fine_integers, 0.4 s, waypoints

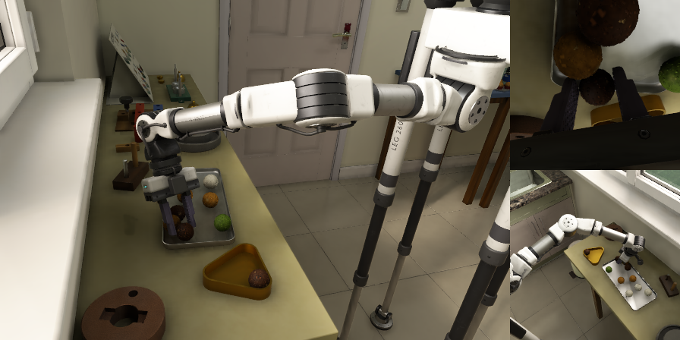R 739 -294 836, 1 43 -90, -100 3 0, 38. Camera 1079 306 1352, -59 -65 -48, -76 65 6
73879,-29441,83587,-19442,19916,4407,3790

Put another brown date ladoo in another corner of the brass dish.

73557,-29121,84465,-21329,21323,1423,3692
